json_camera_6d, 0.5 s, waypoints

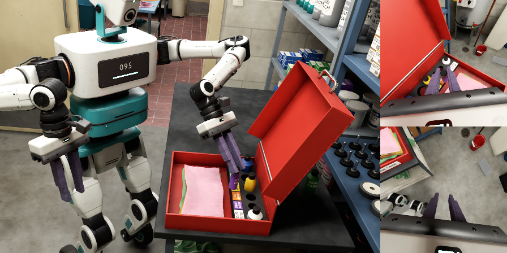R -295 164 860, 6 91 42, -57 37 -73, 32. L 144 126 1044, 41 91 -6, -73 29 -62, 21. Base. Camera 780, 9 -86 -51
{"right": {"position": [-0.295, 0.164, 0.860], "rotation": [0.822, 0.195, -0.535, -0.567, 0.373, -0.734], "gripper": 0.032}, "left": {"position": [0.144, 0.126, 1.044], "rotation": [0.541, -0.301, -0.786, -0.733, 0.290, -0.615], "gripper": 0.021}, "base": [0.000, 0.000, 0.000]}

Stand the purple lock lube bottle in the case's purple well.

{"right": {"position": [-0.295, 0.163, 0.859], "rotation": [0.823, 0.192, -0.535, -0.565, 0.376, -0.734], "gripper": 0.032}, "left": {"position": [0.183, 0.155, 1.019], "rotation": [0.645, -0.361, -0.674, -0.558, 0.380, -0.738], "gripper": 0.015}, "base": [0.000, 0.000, 0.000]}
